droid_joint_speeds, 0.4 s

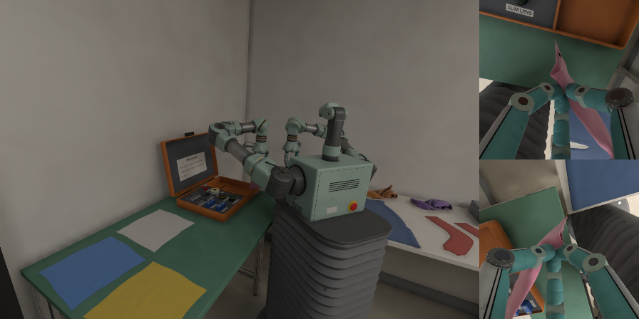R joints 108 26 -81 111 -111 123 52, 407 -80 232, -1 1 -100, -99 12 1, 1, tips 0 -14 143, 4 -2 147, -5 -5 146. L joints 115 30 -92 109 -105 114 35, 428 107 232, 1 1 -100, 99 -12 1, 2, tips 0 17 144, 6 2 146, -4 2 146. Torso joints 331. Base. Camera -626 653 622, 89 -36 -28, -36 -93 4

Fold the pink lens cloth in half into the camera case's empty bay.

[-0.04, -0.18, -0.03, -0.30, -0.08, -0.04, 0.17, 0.84, 0.000, 0.000, 0.000, 0.000, 0.000, 0.000, 0.000, 0.000, 0.000, 0.01, 0.03, -0.18, -0.34, -0.08, -0.08, -0.67, 0.85, 0.000, 0.000, 0.000, 0.000, 0.000, 0.000, 0.000, 0.000, 0.000, 0.000, 0.000, 0.000, 0.000]
